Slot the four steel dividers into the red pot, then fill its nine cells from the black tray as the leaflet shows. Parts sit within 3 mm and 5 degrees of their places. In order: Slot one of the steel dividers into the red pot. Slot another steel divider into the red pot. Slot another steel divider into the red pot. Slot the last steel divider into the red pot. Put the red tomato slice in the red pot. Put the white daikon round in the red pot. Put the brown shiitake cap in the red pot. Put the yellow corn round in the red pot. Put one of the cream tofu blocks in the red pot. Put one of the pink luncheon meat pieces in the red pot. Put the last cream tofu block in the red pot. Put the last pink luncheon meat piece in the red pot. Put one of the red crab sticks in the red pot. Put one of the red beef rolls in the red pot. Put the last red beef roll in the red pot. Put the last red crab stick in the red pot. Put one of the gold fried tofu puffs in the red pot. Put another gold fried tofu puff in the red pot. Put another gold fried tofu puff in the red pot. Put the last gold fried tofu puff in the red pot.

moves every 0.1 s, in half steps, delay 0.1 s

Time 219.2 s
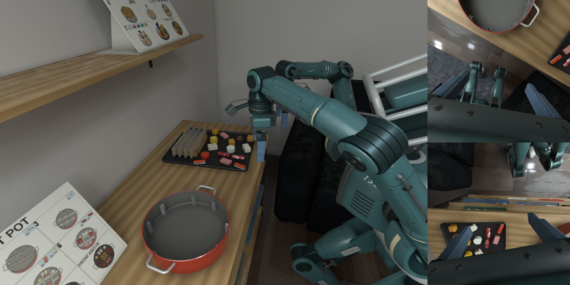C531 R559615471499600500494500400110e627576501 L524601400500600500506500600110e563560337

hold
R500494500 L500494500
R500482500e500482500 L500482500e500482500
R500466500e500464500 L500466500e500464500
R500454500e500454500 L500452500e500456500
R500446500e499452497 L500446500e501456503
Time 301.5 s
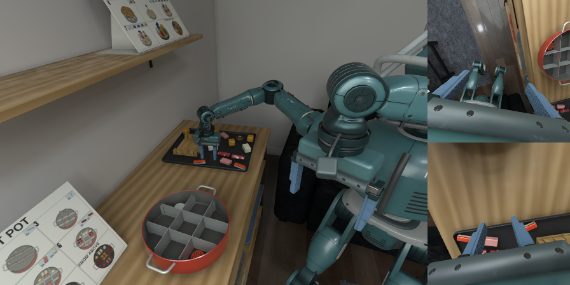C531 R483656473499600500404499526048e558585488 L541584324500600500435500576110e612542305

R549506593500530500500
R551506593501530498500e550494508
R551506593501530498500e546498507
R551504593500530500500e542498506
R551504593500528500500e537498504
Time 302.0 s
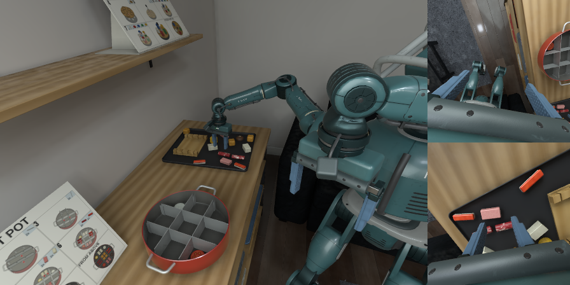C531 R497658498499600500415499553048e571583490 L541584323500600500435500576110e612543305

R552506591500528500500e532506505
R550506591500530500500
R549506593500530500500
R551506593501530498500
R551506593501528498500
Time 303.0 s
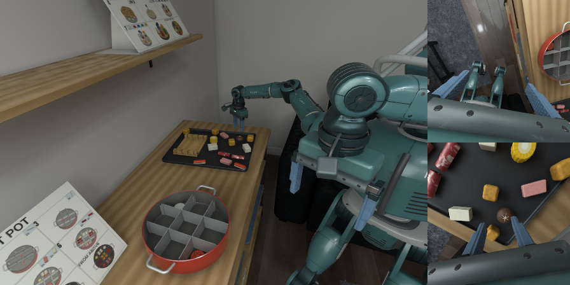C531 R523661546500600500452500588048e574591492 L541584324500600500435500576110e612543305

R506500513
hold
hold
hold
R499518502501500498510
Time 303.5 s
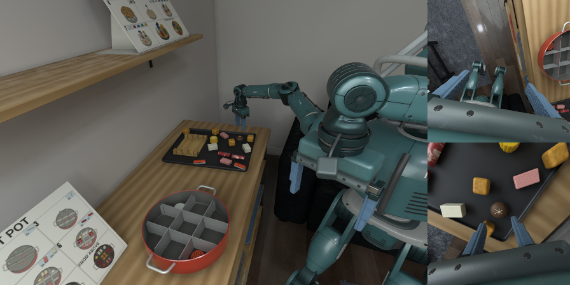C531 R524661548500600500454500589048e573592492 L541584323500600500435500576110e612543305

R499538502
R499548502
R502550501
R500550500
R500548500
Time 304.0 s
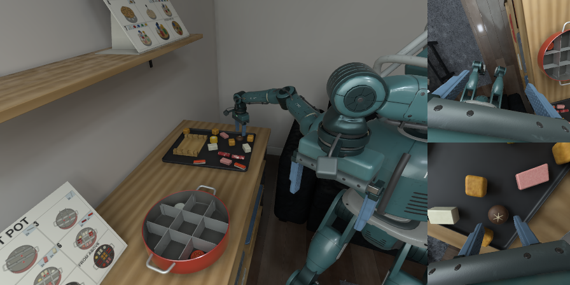C531 R524673548500600500454500589058e571599493 L541584323500600500435500576110e612543305

R500540500
R500532500
R500518500
hold
hold
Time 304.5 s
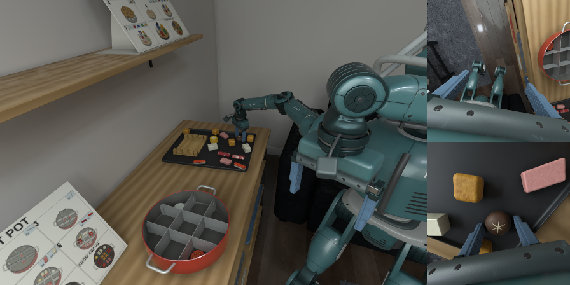C531 R524680548500600501454500589058e570603493 L541584323500600500435500576110e612543305

hold
R500500500
R500500500500500500497
hold
R500500500500500500497
hold
R500500500500500500497
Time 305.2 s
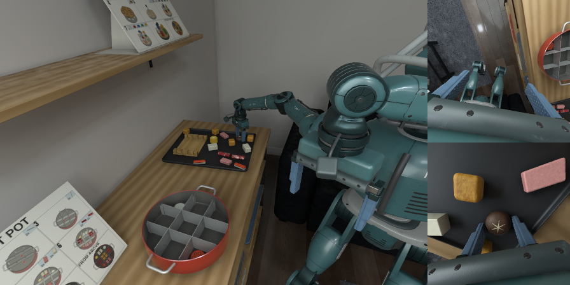C531 R524680548500600501454500589052e570603493 L541584324500600500435500576110e612543305

hold
R500500500500500500497
hold
R500500500500500500497
hold
R500496500
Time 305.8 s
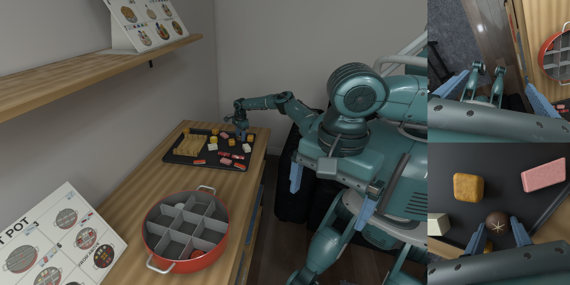C531 R524680548500600501454500589045e570603493 L541584324500600500435500576110e612543305

R500474500
R500448500e513472500
R498424493e518462502
R496412486
R492420468
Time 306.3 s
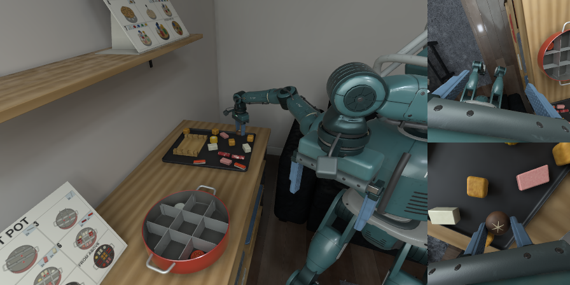C531 R523665547500600501454500589045e574594493 L541584324500600500435500576110e612542305

R488436449
R483454427500502500500
R479468406
R474484394498502499500
R473498392
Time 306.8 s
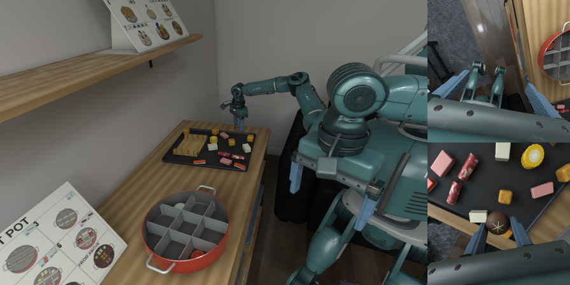C531 R519653526500600501455499590045e582580490 L541584323500600500435500576110e612542305

R474504390498502499500e511476491
R475506392e504482493
R473506392497502501500
R473506392
R475506392500502500500
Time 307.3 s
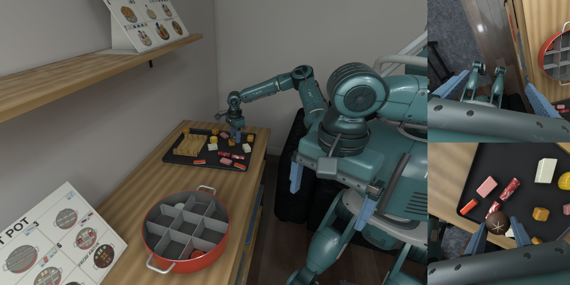C531 R512655497500600500457500590045e582573488 L541584324500600500435500576110e612542305

R474506390500502500500
R474506390498502499500e467494497
R474504394498502499500e461500497
R474504394500502500500e453502497
R474506390500502500500
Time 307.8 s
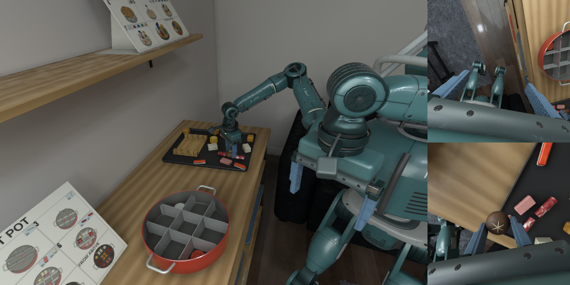C531 R505656467500600500458500591045e572571486 L541584324500600500435500576110e612543305

R473506392
R473506392497502501500
R475506392499504502500
R474506390e424538489
R474506390
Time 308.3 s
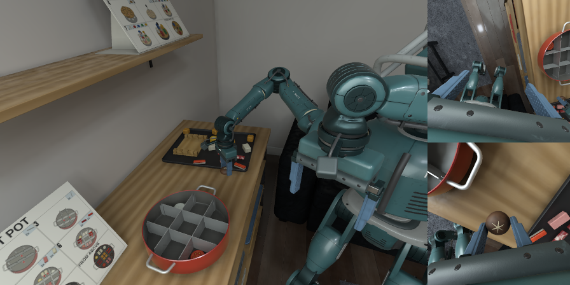C531 R498657438500600500460500592045e553576483 L541584323500600500435500576110e612542305

R473504392498502499500
R475504392
R475506392
R476508395500502500500
R477506406
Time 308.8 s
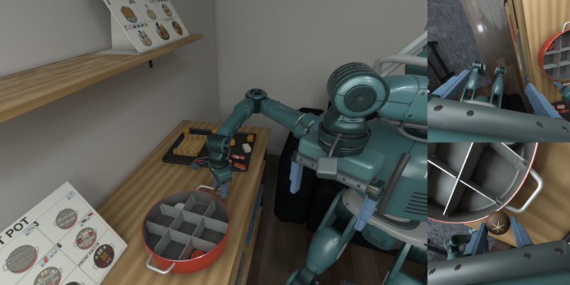C531 R492658408500600499462501592045e529598474 L541584324500600500435500576110e612542305

R483504427499502502500
R488502449
R494502473
hold
R500500500
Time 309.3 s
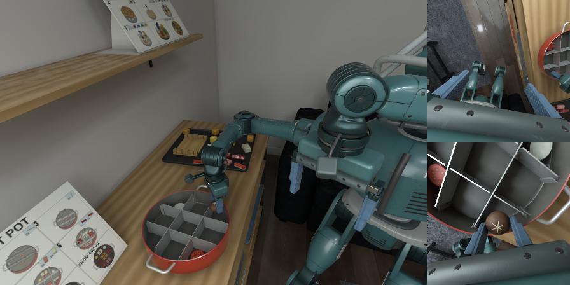C531 R489659397499600499463501593045e521611465 L541584324500600500435500576110e612543305

hold
R500502500
R500518500
R502536501
R502550501
R500554500
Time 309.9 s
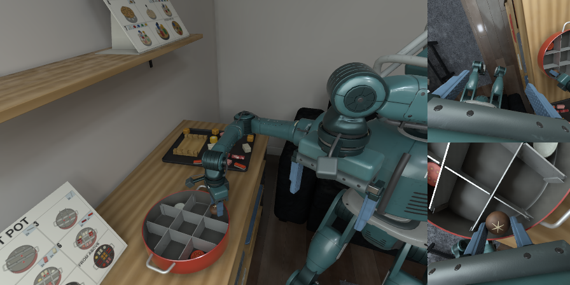C531 R489666397499600499463501593045e521612466 L541584324500600500435500576110e612543305

R500556500
R500554500
R500544500
R500534500
R500518500
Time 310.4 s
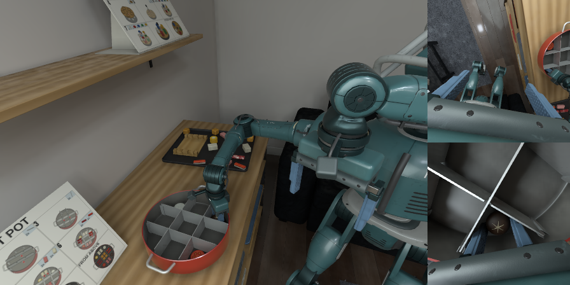C531 R489679396500600499463501593045e521615465 L541584324500600500435500576110e612543305

hold
hold
R500500500500500500503
hold
R500486500
R500462500
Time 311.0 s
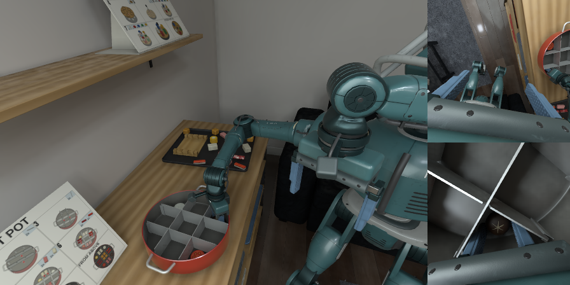C531 R489679396500600499463501593048e521615465 L541584324500600500435500576110e612543305

R500436500
R500418500
R500420506
R500434519
R498450544
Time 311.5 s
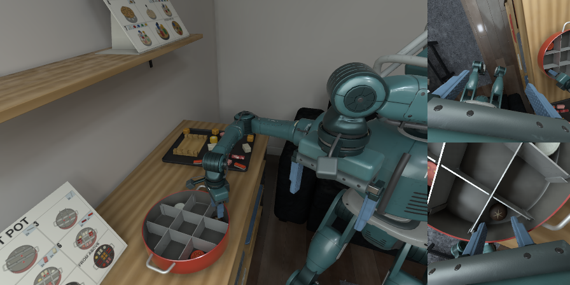C531 R489661398499600499463501593048e522609467 L541584323500600500435500576110e612543305

R495464570
R496476594e560414554
R496486606500502500500
R495494608
R495502610
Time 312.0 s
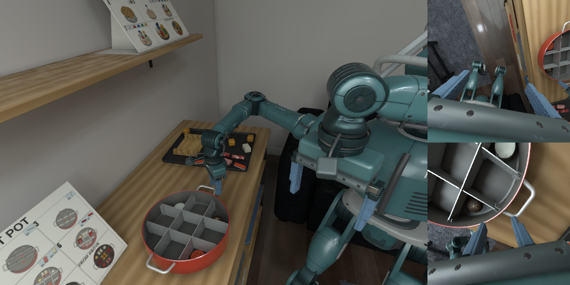C531 R488654420499600499463500593048e538588479 L541584324500600500435500576110e612543305

R494504612
R495504614500502500500
R496504611
R496506611
R495506610
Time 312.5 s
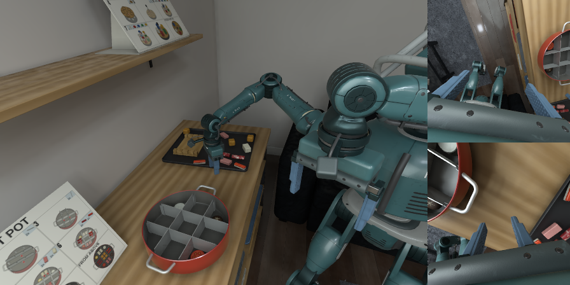C531 R487655450499600499464501593048e552577483 L541584324500600500435500576110e612543305

R493506614
R496504613503502499500e518504508
R496504613e514510509
R496506611
R495506610500500500500
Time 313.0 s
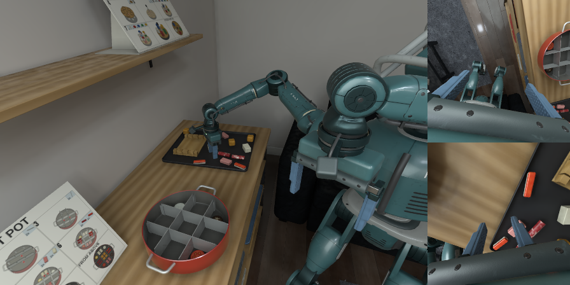C531 R485657481500600500465500594048e557578486 L541584324500600500435500576110e612542305

R495506608
R495504604
R495504589502502501500
R497504565
R500502538
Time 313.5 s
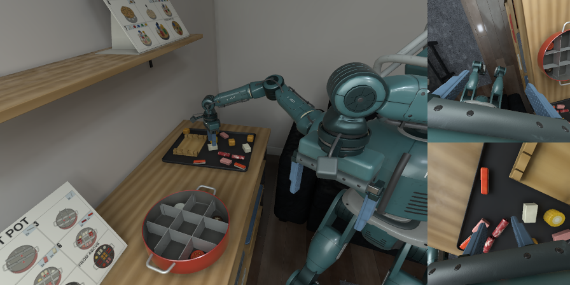C531 R484658508500600500466500594048e553583486 L541584324500600500435500576110e612542305

hold
R499500502
hold
hold
B500498498
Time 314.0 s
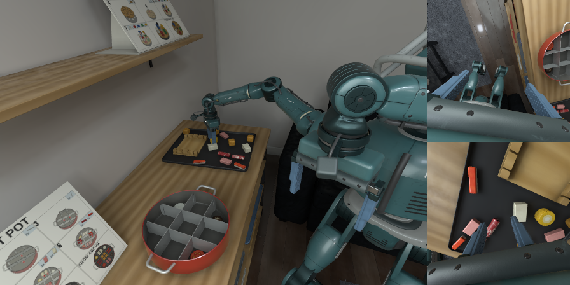C531 R484658511500600500466500594048e552584486 L541584323500600500435500576110e612542305

B502492493
B505484487
B507477481
B508472476
B508469473
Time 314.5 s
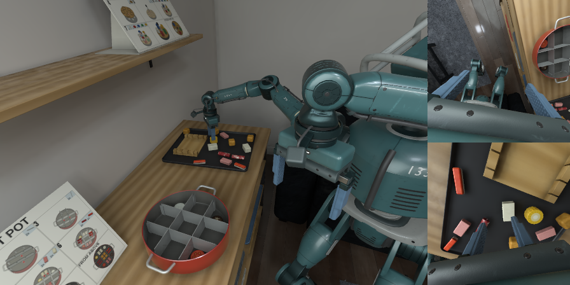C531 R483658524500600501471499596048e550584495 L530584334500600500439500579110e600542312

B508469473
B508472476
B507477480
B505484486
B502492493
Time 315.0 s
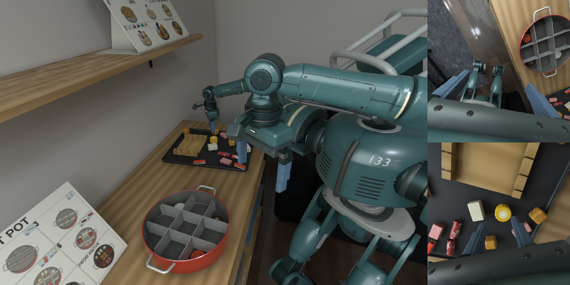C531 R484659544500600500479500598048e548584509 L514584350500600500446500584110e583542322

hold
hold
hold
hold
hold
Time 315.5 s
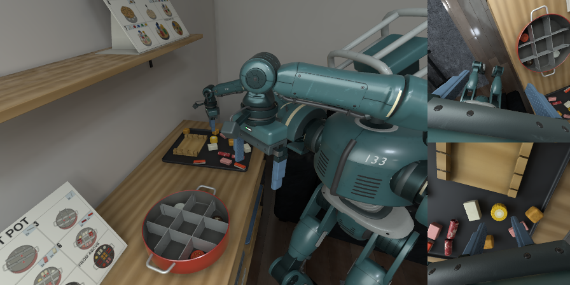C531 R484658544500600500479500598048e548584510 L514584351500600500446500584110e583542323

hold
R500524500500500500508
R498552499
R496570499
R497570501
R500560500
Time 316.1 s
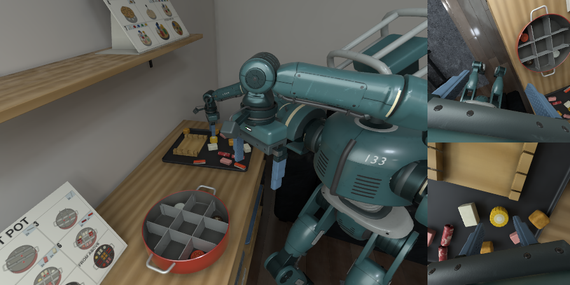C531 R483670544500600500480500598056e545588510 L514584351500600500446500584110e582542323

R500544500
R500524500
hold
R500500500
hold
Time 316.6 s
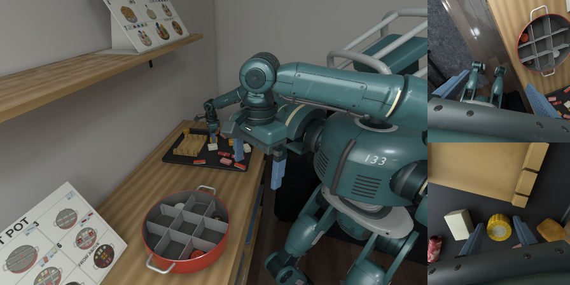C531 R483678544500600500479500598056e543591510 L514584351500600500446500584110e582542323

R500500500500500500497
R500500500500500500496
R500500500500500500497
hold
R500500500500500500497
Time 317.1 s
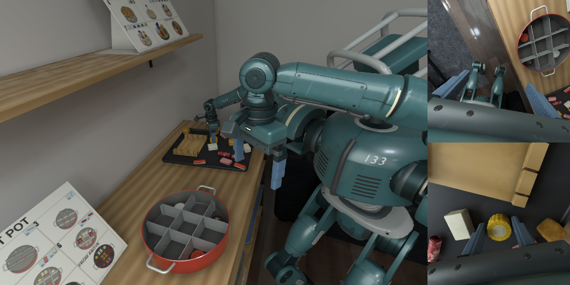C531 R483678544500600500479500598050e543591510 L514584351500600500446500584110e582542323

hold
R500500500500500500497
hold
R500500500500500500497
hold
R500496500
R500474500
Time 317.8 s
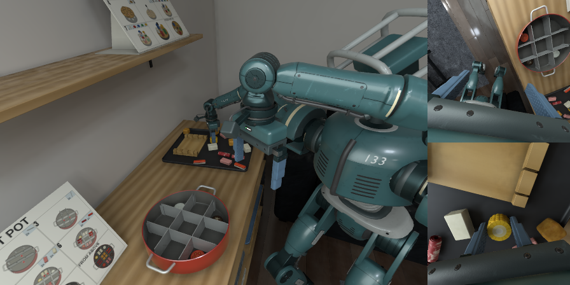C531 R483678544500600500479500598044e543591510 L514584351500600500446500584110e582542323

R500448500
R499426496
R496416488e525472500
R491420470
R486436453500498500500
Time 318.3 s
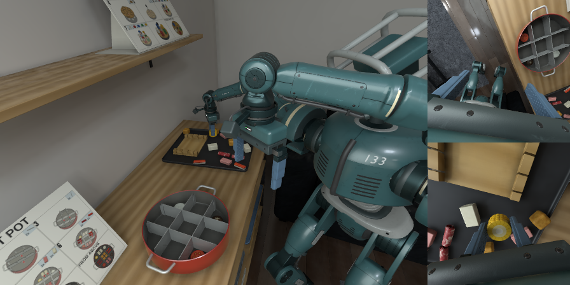C531 R483661542500600501480499598044e548583510 L514584351500600500446500584110e582542323

R479452430
R473468411500498500500
R470484401498496499500
R469494397
R468502394500496500500e482504496
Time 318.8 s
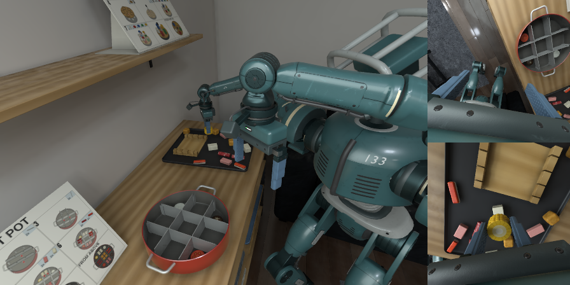C531 R476651520500600501477499597044e548578508 L514584351500600500446500584110e582542323

R468504394e475514498
R469504397498498499500e468514495
R468504394498496499500e462516494
R468506394e456524492
R470504395500496500500e453534490
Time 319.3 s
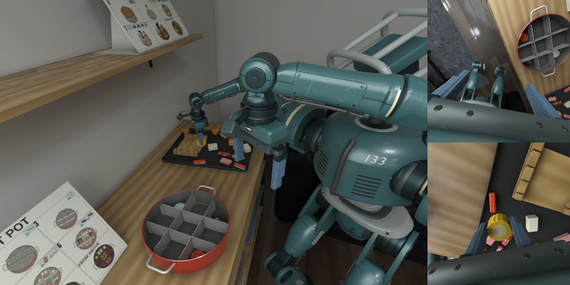C531 R468652491500600501474499597044e539582506 L514584351500600500446500584110e582542323

R470504395e447546488
R470504395500496500500
R469506397
R469506397498496499500
R468506394
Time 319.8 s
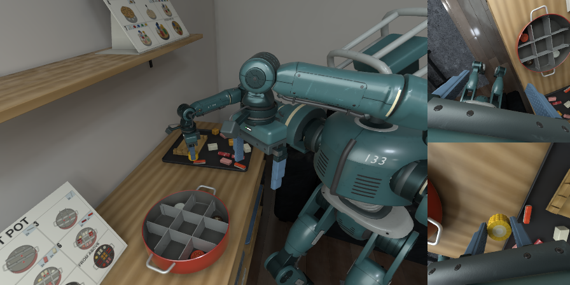C531 R460653463500600501472499596044e523599501 L514584351500600500446500584110e582542323

R468504394499496502500
R470504395
R470504395500496500500
R468506394e437546411
R468506394500496500500e445524414
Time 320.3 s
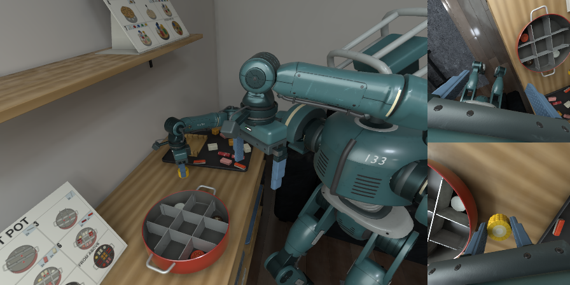C531 R451654434500600500468500595044e505619481 L514584351500600500446500584110e582542323

R470504395e452508416
R470504395499498502500e457496416
R468506394497496501500e460494411
R467506396
R470504395500496500500
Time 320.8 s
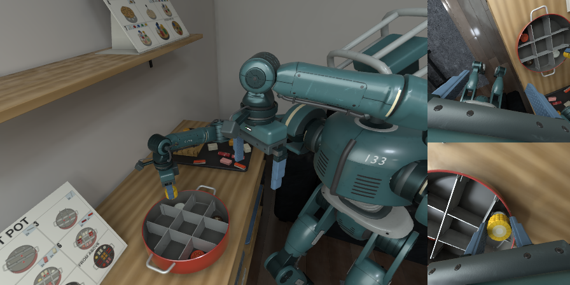C531 R443655406499600500466500594044e493619456 L514584351500600500446500584110e582542323

R472504396
R471504399499496502500
R472504408
R479504430
R486504453
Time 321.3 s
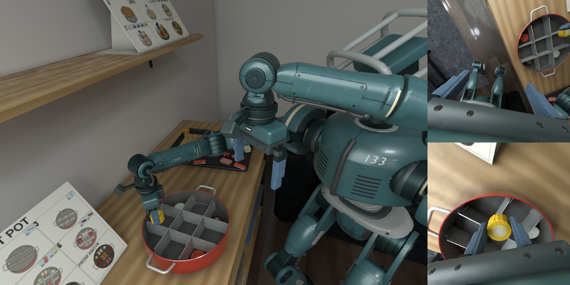C531 R436656379499600500463499593044e490614429 L514584351500600500446500584110e582542323

R493502477
R496500492
hold
hold
R500518500498498499500
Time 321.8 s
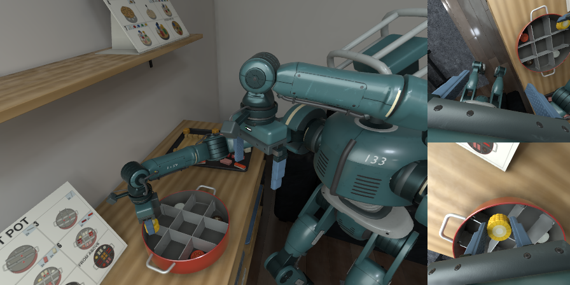C531 R434656375499600500463500593044e490613425 L514584351500600500446500584110e582542323

R500538500
R502552501
R500556500
R500556500
R500554500
